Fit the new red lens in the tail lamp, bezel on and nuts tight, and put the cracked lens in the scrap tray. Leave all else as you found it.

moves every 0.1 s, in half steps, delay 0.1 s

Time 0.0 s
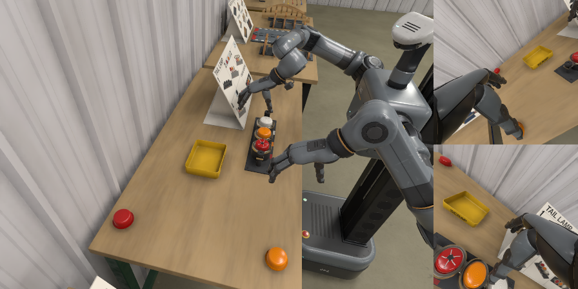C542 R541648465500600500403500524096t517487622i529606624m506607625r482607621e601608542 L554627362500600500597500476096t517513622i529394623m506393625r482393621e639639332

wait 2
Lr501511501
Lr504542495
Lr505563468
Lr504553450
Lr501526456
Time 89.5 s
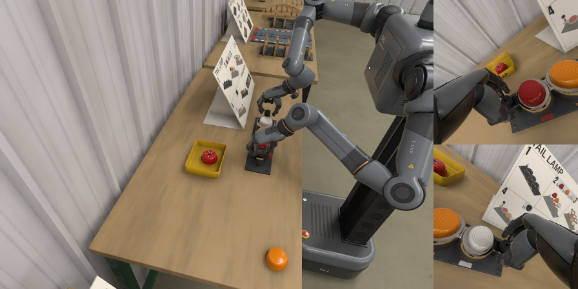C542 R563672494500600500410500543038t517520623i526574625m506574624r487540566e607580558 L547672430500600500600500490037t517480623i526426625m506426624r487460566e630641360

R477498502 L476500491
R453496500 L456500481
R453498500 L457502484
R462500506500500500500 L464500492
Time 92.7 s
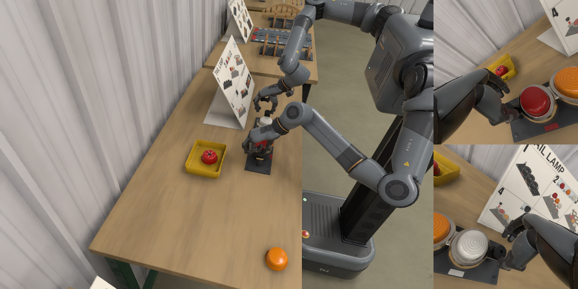C542 R558672496500600500410500543046t511511624i526574625m506574624r487540567e607580557 L543672429500600500599500490044t521487624i526426625m506426624r487460566e627640361

R469500496t507507500 L468502487t494490499
R471500515t505510500 L467502504t498489499
R482504529t503511500 L475500521t500489499
R497506534t500509499 L486498529t502493499
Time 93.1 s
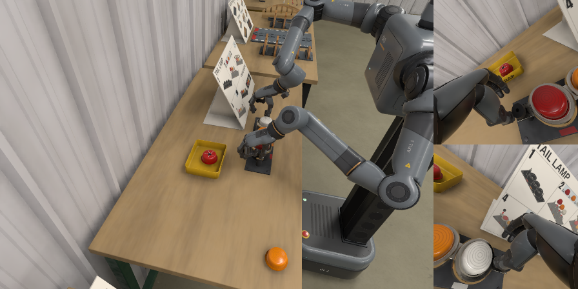C542 R552672495500600500410500543043t520515624i526574625m506574624r487540567e606580557 L537673427500600500600500490039t512482623i526426625m506426624r487460566e624640362

R513504533t497506499 L498496532t505495500
R523504526t495502499 L509494533t506499500
R529504514t493498500 L520496523t505502501
R532504502t494495501 L528498511t503504501
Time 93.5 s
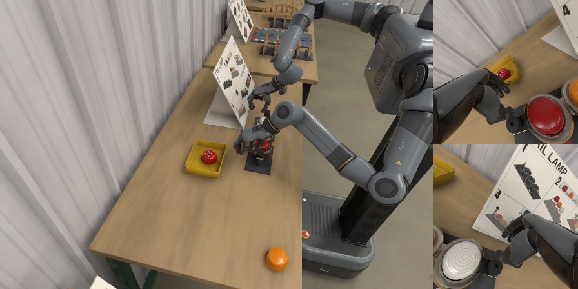C542 R554673501500600500410500543030t520527622i526574625m506574624r487540567e610579561 L536672433500600500599500490032t516475623i526426625m506426624r487460566e621642365

R530502488t495492502 L529500496t501505501
R524502474t497490502 L526500483t500506501
R512500466t500489502 L515502474t498506501
R501498465t503491501 L503506466t496507501
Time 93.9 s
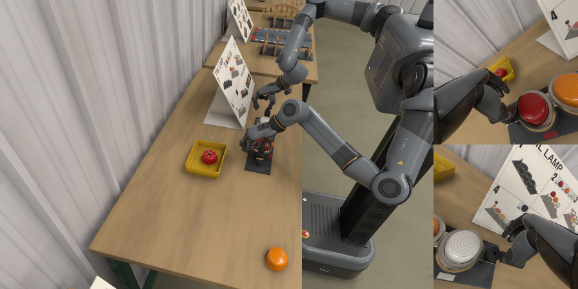C542 R559673500500600500410500543035t512523623i526574625m506574624r487540567e609579560 L542672433500600500599500490033t522476623i526426625m506426624r487460566e626642363

R487496467t506494501 L493506463t493507500e508486477
R475496473t507499500 L481504465t492504500
R467498486t507504500 L470504475t491497499
R467500504t506508500 L466504493t493492499
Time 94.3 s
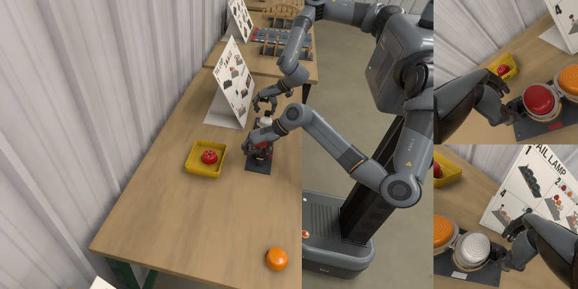C542 R556672494500600500410500543048t515510624i526574625m506574624r487540567e606580556 L541672427500600500600500490047t518490624i526426625m506426624r487460566e627640360

R478504523t503509500 L472502513t496490499
R494506532t501507499 L481498526t499492499
R509504533t499505499 L494496532t502494500
R518504528t496503499 L505494531t505496500
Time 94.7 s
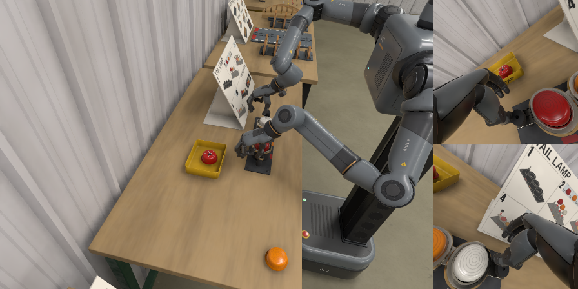C542 R551673498500600500410500543037t523521623i526574625m506574624r487540567e607579559 L535672429500600500600500490036t510479623i526426625m506426624r487460566e622641363

R526504519t494499500 L516496527t506500501
R532504511t493496501 L525498521t506504501
R533504496t494492501 L531498506t504506501
R530502479t496490502 L532500489t503506501
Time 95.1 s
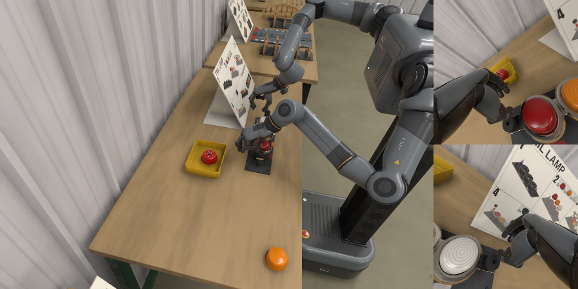C542 R556673502500600500410500544030t517528622i526574625m506574624r487540567e610579562 L538672435500600500599500490033t517476623i526426625m506426624r487460566e622642365

R525500465t498489502 L528504473t501506501
R521500457t501489501 L526506468t499506501
R514500467 L516504475t496506501
Rt504498500 L506502487t495504500
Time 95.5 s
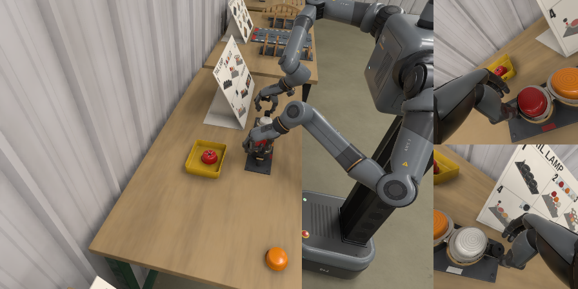C542 R561673496500600500410500543041t514516624i526574625m506574624r487540567e608580559 L545672430500600500600500490038t520481624i526426625m506426624r487460566e629641361

R501500498t502503500 Lt498500500
R501500503t502504500 Lt499498499
R503500504t501504500 L500500504
hold
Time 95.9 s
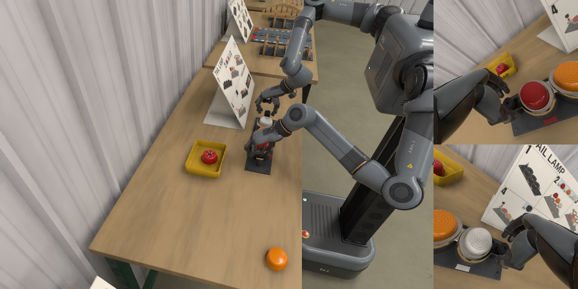C542 R561673495500600500410500543041t516517624i526574625m506574624r487540567e607580558 L545672429500600500600500490040t517483624i526426625m506426624r487460566e629641361

R499500497 L497500496t500499500
R485498495 L485500490
R469496494 L471500486
R464498496 L466500488
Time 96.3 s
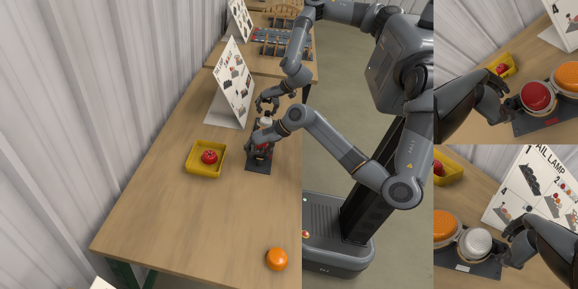C542 R560673495500600500410500543039t517519624i526574625m506574624r487540567e607580558 L544673429500600500600500490040t517483624i526426625m506426624r487460566e629641361

R464500501 L466500493t499493500
R468500511t501508499 L467500504t501488499
R474502523t500509499 L472500518t503485499
R485504533t499510499 L484500530t506485499
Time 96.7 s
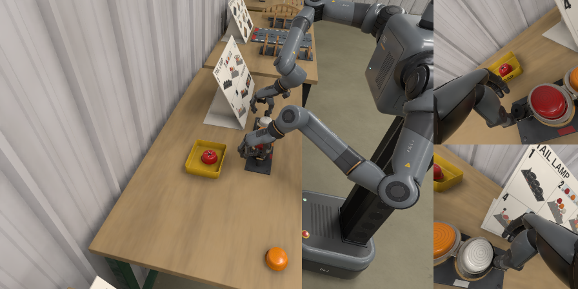C542 R553672494500600500410500543042t519516624i526574625m506574624r487540567e606580557 L537673427500600500600500490044t512487623i526426625m506426624r487460566e624641362

R501506536 L496498536e482504514
R515504534t496503499 L511496534t506496500
R523502522500500500500 L521494521t502502501
R526500506t498498500 L526496506t499505501
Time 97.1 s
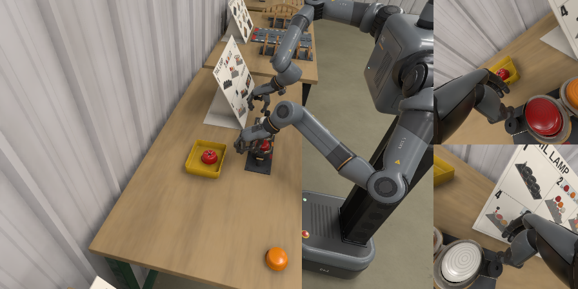C542 R553673502500600500410500543033t517525623i526574625m506574624r487540567e610579561 L537672434500600500599500490031t519474623i526426625m506426624r487460567e621642365

R526498497t499496501 L527500495t498506501
R524500487t500495501 L521502483
R521500479t501494501 L516504475t497506500
R512498470t502494501 L506506468t495507500
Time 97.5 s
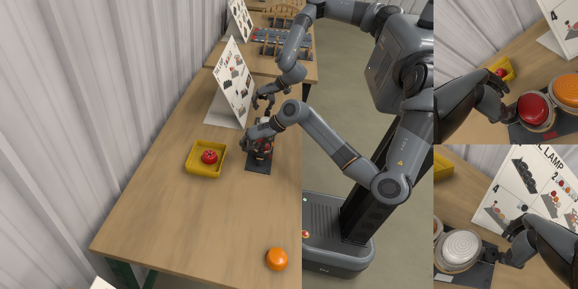C542 R558673502500600500410500544034t515524623i526574625m506574624r487540567e610579562 L541672434500600500599500490033t520476623i526426625m506426624r487460566e624642364

R502496463t503494501 L494506462t493507500
R488494464t504495501 L480504464t491504500
R475496468t505499500 L470504475500500500500t491497499
R467498485 L468504494t494491499
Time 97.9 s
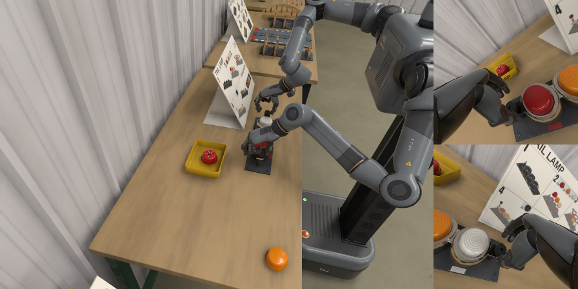C542 R559672495500600500410500543043t516515624i526574625m506574624r487540567e606581557 L541672427500600500600500490048t516490624i526426625m506426624r487460566e626640360

R468500502t502503500 L470502512t498490499
R474500517t499503500 L481498526t501491500
R484500525 L494496532t504492500
R493502530 L505496531t506496500
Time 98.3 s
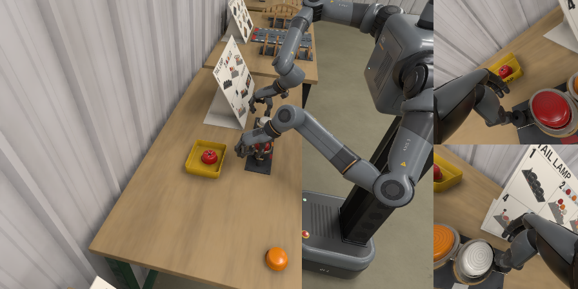C542 R552672495500600500410501543040t519517624i526574625m506574624r487540567e606580557 L535673429500600500600500491037t509480623i526426625m506426624r487460566e622641364

R502506534t496503499 L513494528t507500501
R513506533 L524496520t506503501
R526504525t494499500 L530498507t504505501
R531500510t496497500 L528500491t502505501
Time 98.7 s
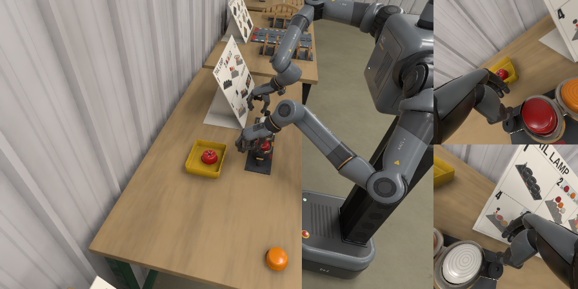C542 R553673502500600500410500544034t517523623i526574625m506574624r487540567e610579561 L539672435500600500600500490033t517476623i526426625m506426624r487460566e623642365

R529498496t498496500 L522502477t500504501
R523500484t500497500 L510504469t498504501e518488475
R519500478t502498501 L498506466t496505500
R509500471 L486506465t493503500
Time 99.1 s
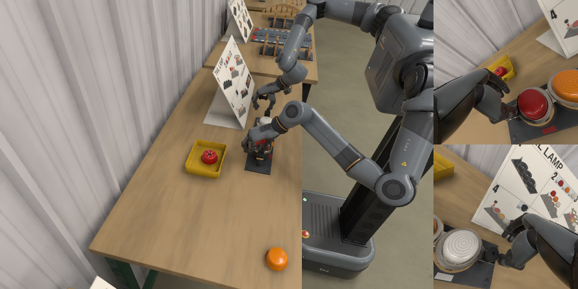C542 R558673502500600500410500544037t514520623i526574625m506574624r487540567e610579562 L543672432500600501599500490036t523479624i526426625m506426624r487460566e626641362

R498498468t503499501 L475504468
R486496469t504500500 L468504483t492493499
R475496473 L465504499t494488499
R469498490t504503500 L470502517t498486499
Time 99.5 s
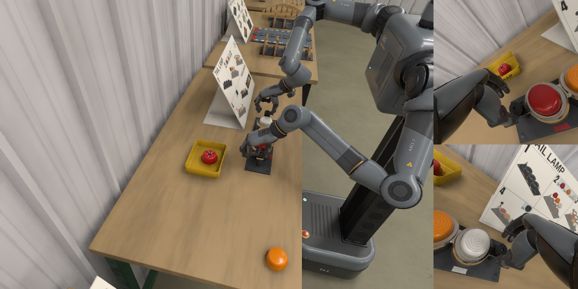C542 R559672494500600500410500543042t516516624i526574625m506574624r487540567e606581557 L539673427500600500600500491047t513490624i526426625m506426624r487460567e625640361

R471500506t502504500 L479498530t502487499
R474500517t500503500 L494494537t505489499
R482502525 L509494537t507494500
R493502530t498502499 L521498525t506499501
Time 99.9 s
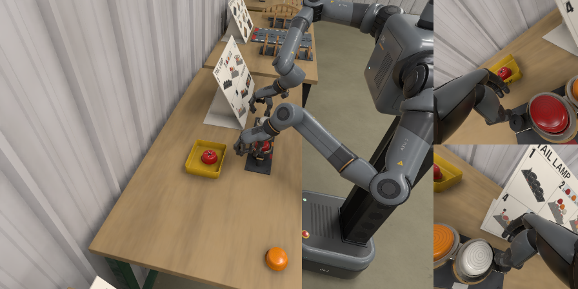C542 R552672495500600500410500543038t520520624i526574625m506574624r487540567e606581557 L536672432500600500600500490032t513475622i526426625m506426624r487460567e621641365

R503504530 L525498512t504503501
R515504525t496499500 L529498498t501505501
R522504519t496496500 L527500484t500506500
R527502508 L517502473t498507501
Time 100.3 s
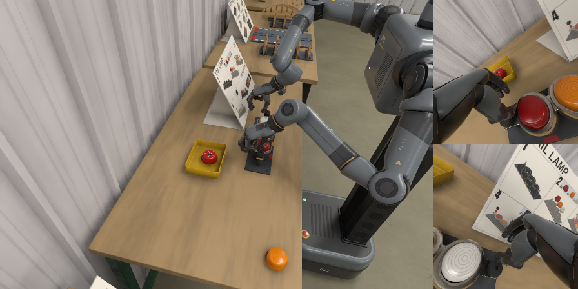C542 R553673501500600500410500544033t518524623i526574625m506574624r487540567e610580561 L541672434500600500600500490032t519475623i526426625m506426624r487460566e625642364

R529500498t498494500 L507506466t497507501
R527500486t499494501 L494506462t493509501
R521498475t500496501 L481504460t491508500
R514498465t501500500 L471504468t490503500
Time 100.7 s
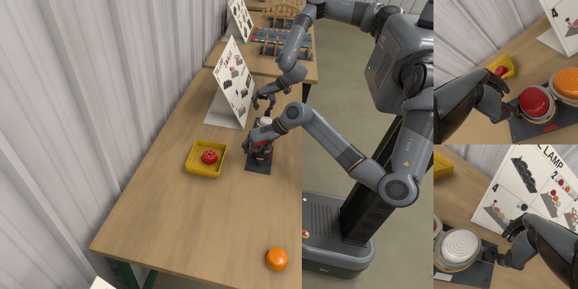C542 R558673502500600500410500544039t515519623i526574625m506574624r487540567e611580562 L543672431500600501600500490039t525482624i526426625m506426624r487460566e627641361

R508498464t502502500 L463504480t490495499e479492497
R502500477 L461502497t489488499e471496504
R501502494 L467498518t492481499
L484496534t498481499
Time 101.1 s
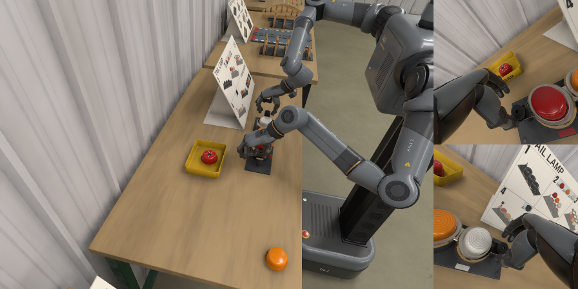C542 R561673494500600500410500543039t517519624i526574625m506574624r487540567e607581559 L537673427501600500600499491050t510492623i526426625m506426624r487460567e623640362

R503500508 L500494542t503484499
R504500506 L516496536t505493500
L525498521t506499501
L529498500t505504501
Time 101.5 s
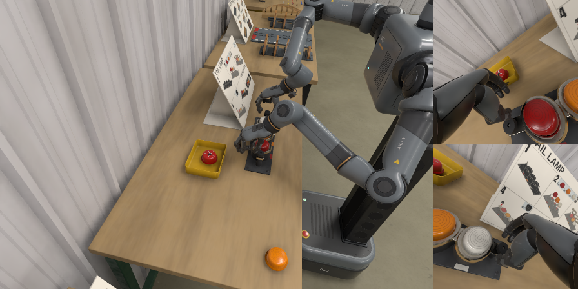C542 R561673496500600500410500543038t517519624i526574625m506574624r487540567e608581559 L537672434500600500600500490031t511474622i526426625m506426624r487460567e620642365

R499500497 L530500488t504506501
R499500497 L529502476t501508501
L526506468t498511501
L517506473t496512501
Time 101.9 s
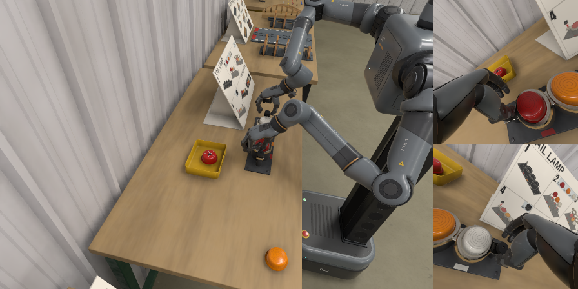C542 R561673496500600500410500543038t517519624i526574625m506574624r487540567e608581559 L543672433500600501600500490031t522474623i526426625m506426624r487460567e627641362

R500498496 L508502484t494510501
L501500494t497502500
Lt499498500
R500500504 L498500504t501496500
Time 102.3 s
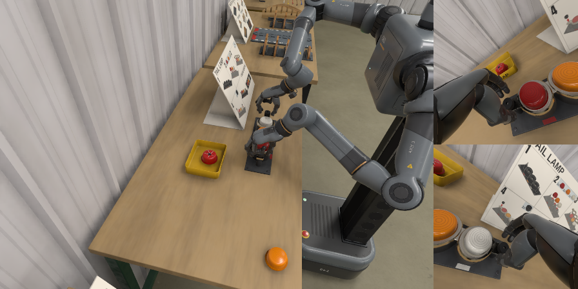C542 R561673495500600500410500543038t517519624i526574625m506574624r487540567e608581559 L545673429500600500600500490042t516484624i526426625m506426624r487460567e629641360

hold
R503500499500498500500t500503500i500498500m500497500 L502498501500498500500t501497500i500502500m500502500
R507498494500488500500i500499500m500499500 L509498500500488500500i500501500m500501500
R510498494500478500500t501514497i500494499m500494498r500500498 L513498502500478500500t501490498i500504499m500504499r500500499
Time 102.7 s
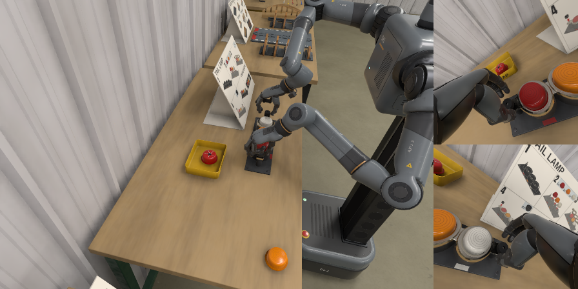C542 R561673495500600500409500542036t517521624i526573625m506573624r487540567e608580560 L545672430500600500600500492037t517481624i526427625m506427624r487460567e629641361

R508498497500474500500t500503500i500497500m500497500r500500499 L509498504500474500500t500498500i500502500m500502500r500500501
R504500500500472500500t501508498i500496499m500495499r500500498 L503498504500472500500t500497500r500500501
R502502501500472500500t501514496i499492498m500492498r500500497 L501500503500472500500t500489498i500506499m500505499r500500498
R500502500500474500500t503527490i499486496m500487495 L500502500500476500500t500497500i500503500m500504500r500500499
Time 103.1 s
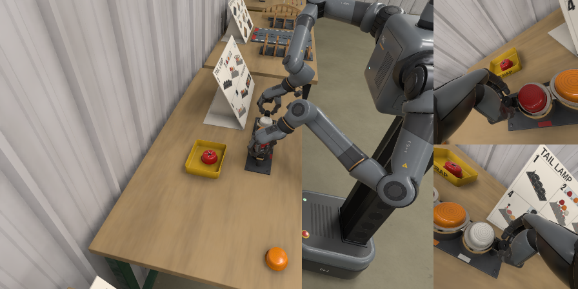C542 R563673495500600500402500522023t517529622i526569624m506568624r487540565e611578562 L547672430500600501599500513030t517476623i526429624m506429624r487460567e629646367

R497500501499484502500t503526490i499487496m500488495r500500497 L500502500498484499500t500494500i499508500m500509500r500501500
R497498501499494502500t502526490i499486497m500489496r500500497 Lt500501501i500502501m500500501r500500501
R497498501500502500500m500489496 L500502500500502500500t501489497i500504499m500505498r500500499e497494492
R497500501500516500500i499486496m500488496r500500497 L500502500500516500500t502478492i500507497m500510495r500500497
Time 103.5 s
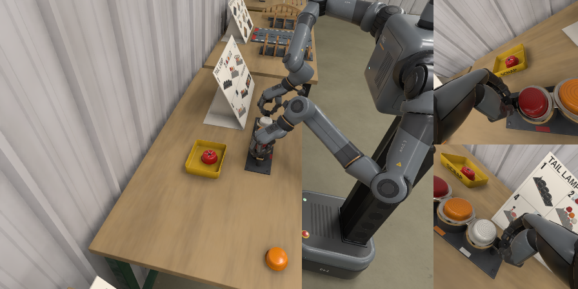C542 R563673495500600500401500512017t518532622i525567623m506565622r487540562e612577564 L547672430500600500597500522020t517471623i525435625m506433625r487460566e628647369

R496500500500552500500e470522470 L501502498500552500500t503475490i499509496m500512494r500500497
R496500500500588500500t503527489r500501497 L499502497500588500500t501483494i500506498m500508497r500500497
R496500500500604500500 L498502495500604500500t501480493i499509498m500512496r500500497
R495500502501606498500 L496502494500606500500t498478492i499510497m500513496r500500497
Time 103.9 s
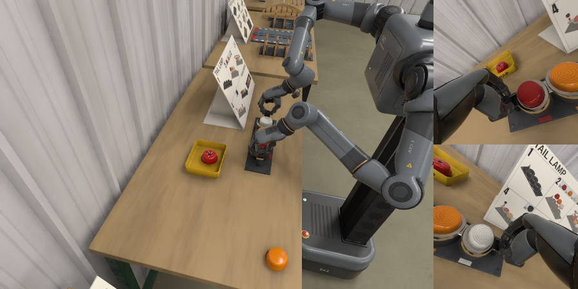C542 R563673494500600499417500556016t515532622i525565623m506565623r487541558e605584555 L547673430500600499597500475015t521467622i525436623m506435623r487460563e629635354

R496500503501602498500t507527489r500501499 L495502496500604500500t497475490i499513496m500513495r500500497
R498500504502596501500e477540449 L497502496502596501500t495474489m500513495r500500497
R499500502502562501500 L497500496502562501500t494474489r500499497
R501500503501522498500t510528489i499490497r500501499 L495500497t492475489
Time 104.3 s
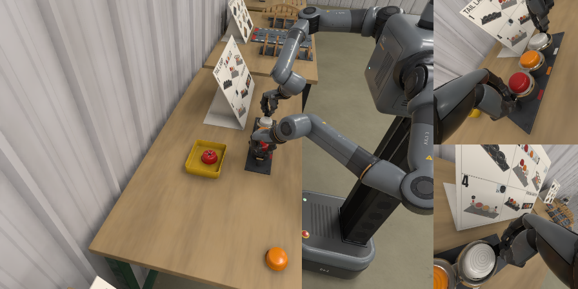C542 R562673494500600500471500596016t512532622i525564623m506565624r487542557e600592546 L548673429500600500561500420012t525466622i525437623m506436623r487460559e622619344

hold
Lt491476489m500514494r500499499
Rt509523492i499491498m500490496 Lt494480492i500508497m500511495
Rt503509498i500496499m500496499 L493500497500502500500t497492497i500503499m500505498
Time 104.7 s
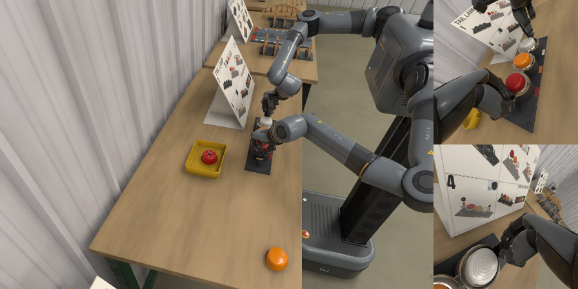C542 R562673494500600500480500598016t513532622i525564624m506565624r486543556e600593544 L548673430500600500553500415011t524465622i525439623m506436624r487459557e620616343

R501500503500502500500t499500500i500500499m500501500 Lt500501500i500499500m500499500r500501501
R501500503t500499500i500501500 Lt500501500i500499500
Rt500499500i500502500m500502500 Lt499502500i500498500m500498500
Rt501500499 Li500498500m500498500
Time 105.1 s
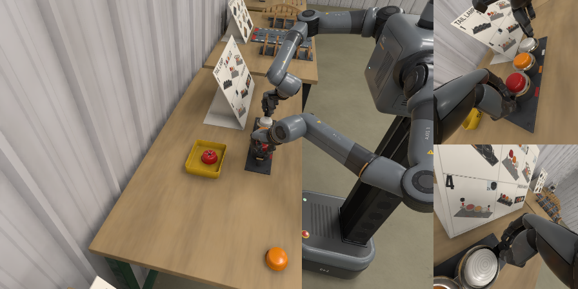C542 R562673494500600500481500598020t512529623i525565624m506566624r486543556e600593544 L548673429500600500552500414014t526467622i525437623m506434624r487459558e620616343

R500500500500496500500t501499499i500502500m500502500 L495500497500496500500t498502500i500498500m500498500
R498500499500470500500i500502500m500501500 L496500498500470500500t498503500i500497500m500498500
R498500499500440500500 L497498501497440501500i500498500m500499500
R502498501500426500500i500499500 L499498502499426502500t497502500i500499500
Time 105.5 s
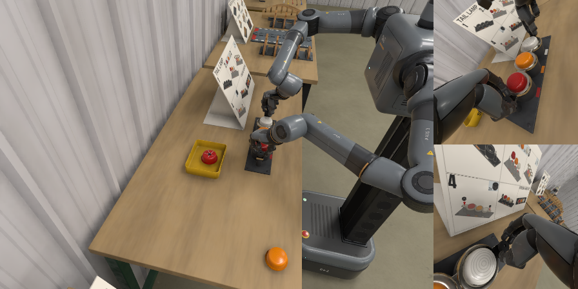C542 R562673494500600500465500594024t513527622i525568624m506568624r486543556e601590547 L547673429500600500565500424020t526470622i525434623m506432624r487459558e623621345

R504498502500424500500t504497502i500501501m500499501r500497510 L501498503500424500500t490505502i500498502m500501501r500500509
R504500502500426500500i500495501m500494501r500497511 L501500503500424500500t492505501i500504501m500507500
R502502501498428499500i500496501m500496501 L498502504499428502500t494501501i500501501m500502500r500500507
R500502500498450499500t502509499i500497499m500497499r500500502 L498502504499450502500t499487497i500505498m500505498r500500501
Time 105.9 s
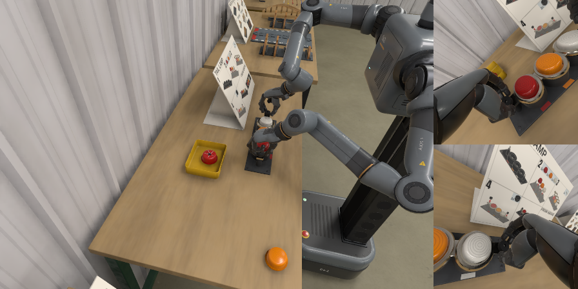C542 R562673495500600501424500565026t516525623i525568625m506566625r487540563e604583554 L547672430500600501593500465024t518474623i525433625m506433625r487460564e628633352

R500500500500478500500t502521494i499492497m500493496r500501498 L501500503498476499500t502475493i499508497m500509496r500500497
R501500498500496500500t503531489i499487495m500488494r500500497 L501500498498494499500t503472490i499511496m500512495
R499498497500510500500t503530488i499485495m500488494r500500497 L499500497500508500500t504472489i499511496m500514494r500500497
R498498499499536502500t503526490m500489495r500500497 L499500497500536500500t503476491i499509497m500513495r500500497
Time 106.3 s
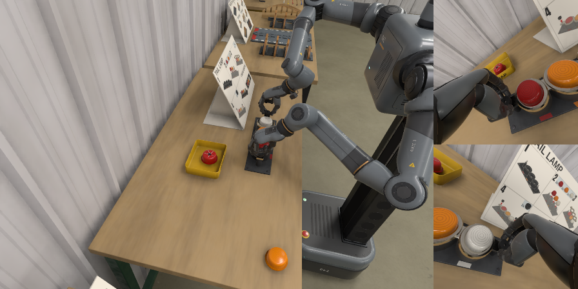C542 R563673495500600500411500547017t516531622i525565624m506562623r487540564e606580557 L547673430500600500599500486016t517469623i525437623m506435624r487460563e629638358

R496498498499562502500t505529488i499483494m500487494r500500497 L497500496500562500500t504473489i499511496m500514494
R496498498500574500500t506527490i499485495m500488495r500500497 L497500496500574500500t503472488i499512496m500514494r500500497
R497498501501576498500t507522493i499489497m500490496r500500497 L499500497500576500500r500500497
R499498502501576498500t510525491i499489497m500487495 L498500499500578500500t498473488
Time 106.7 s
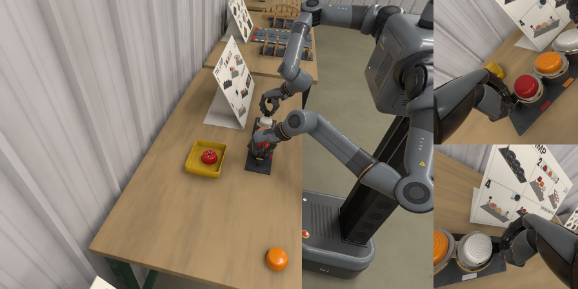C542 R562673494500600500441500581016t511531622i525563624m506564624r487540560e601588549 L547673430500600500583500444014t522468622i525437623m506436623r487460560e626625347

R500498500500572500500t512528489i499488496m500486494r500501498 L496500498502574501500t496474489r500499498
R502498501500546500500t512530488m500485493r500501498 L497498496502548501500t493475490i499513496
R502498501500518500500t513530488m500484493
Ri499487495r500501499 Lt489476490r500499499
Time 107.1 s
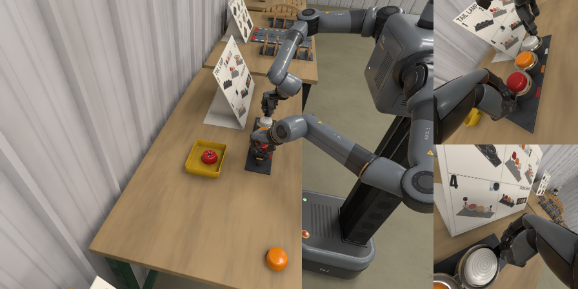C542 R562673494500600500479500598016t511531622i525563624m506562624r487541558e600592544 L547673429500600500553500415012t526466622i525437624m506437623r487459558e620615343

Rt513530488i499486495m500487494
hold
Lt491477489i500509496m500515493r500499499
Rt513531487m500489495r500501499
R495498497
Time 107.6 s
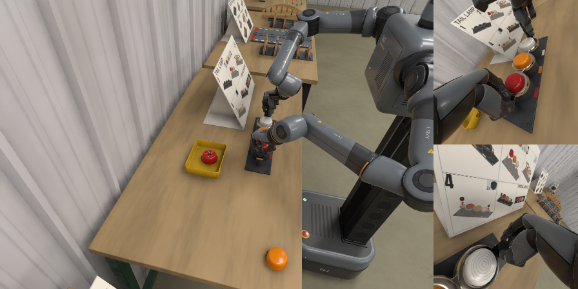C542 R562673495500600500480500598016t513530623i525563624m506561623r486543556e600593544 L548673430500600500553500415011t522465622i525441622m506436624r486457556e620615343

Lt490477489i500507497
hold
L489498495
Rt514531487
Rt509519494i499491497m500493497 Lt490477490i500506498
Rt501503499i500498499m500499499
Rt500499500i500501500m500501500
Rt500499500i500501500m500501500
R495498497t501499500i500502500m500501500
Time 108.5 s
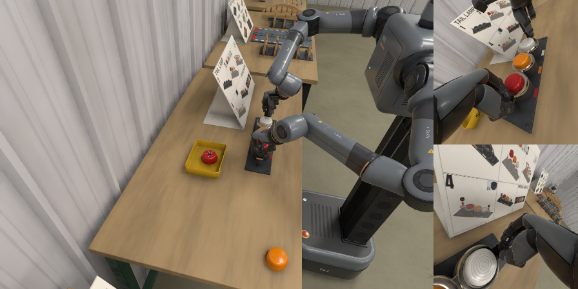C542 R562673495500600500480500598019t512528623i525565624m506563624r486543556e600592544 L549673430500600500553500415011t521466622i525442622m506435624r486457556e620615343

Rt501498500i500503500m500502500 Lt489477489
Rt501498500m500502500
Rt501498500i500501500m500502499
R498502499500488500500t501497500i500501500m500503499r500499502
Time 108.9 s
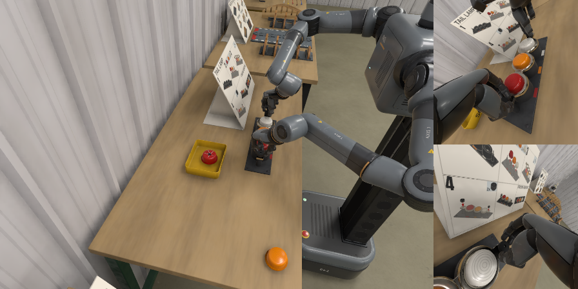C542 R562672494500600500480500598024t513526623i525568624m506566624r486543556e599592544 L549673430501600500553500415011t520466622i525442622m506435624r486457556e620615343

R498502499500458500500t502498500i500501500m500503500r500498506
R498500499501434498500t503499500r500497507
R500500500501426498500i500501500m500501501r500498506 Lt489477490i500504499m500517492
R500502500500424500500t502504501i500497500m500497501r500499506
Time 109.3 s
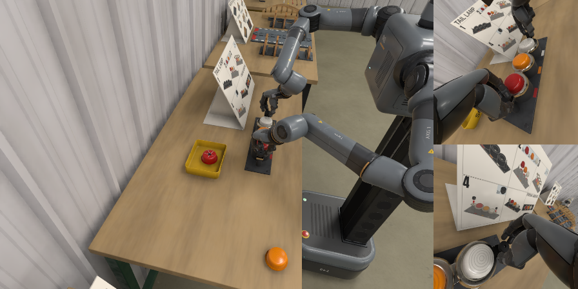C542 R562672495500600500447500585028t515524623i525569624m506569624r487540562e602586550 L549673430501600501553500415010t519465622i525442622m506434624r486457556e620615343

R498502499500426500500t501510501i499491501m500492501r500500504
R499502497500436500500t501502500i500499500m500499500
R496502498500462500500t502512497i500494498m500495498r500501499 Lt488477489
R498502499500486500500t503523491i499489495m500491495r500500497
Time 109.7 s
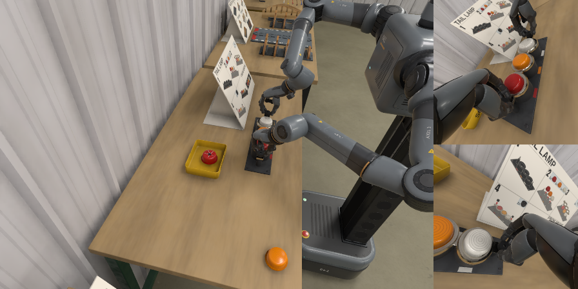C542 R562672495500600500412500548021t517528624i525566625m506565625r487540567e606580557 L549673430501600501553500415010t519466622i524443622m506434624r486457556e620615343

R496502498500502500500t503530488i499484495m500486494
R495500497500518500500t501520493i499488497m500491497r500500497
R494500499500546500500r500500497
R494500499499568497500t503520493i499489496m500491496r500500497
